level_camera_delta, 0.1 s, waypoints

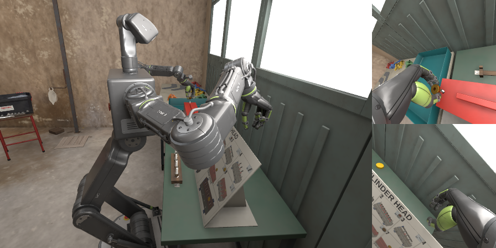R 248 267 614, 0 100 0, 94 1 33, 25, tips 15 27 124, 24 67 126, 6 67 125, -10 40 66, -21 39 60. L 43 372 1349, 4 100 2, -71 4 -70, 19, tips 15 -27 124, 24 -60 125, 7 -62 125, -10 -43 56, -22 -42 51. Base. Camera 1403, 1 40 92, 100 -3 0

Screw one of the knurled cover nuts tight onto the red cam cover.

R501500499500499500501t500500500i500500500m500501500r500500500l500500500 L500504500500500501486t503482495i498508497m499510496r500500500l500500500 B500500501
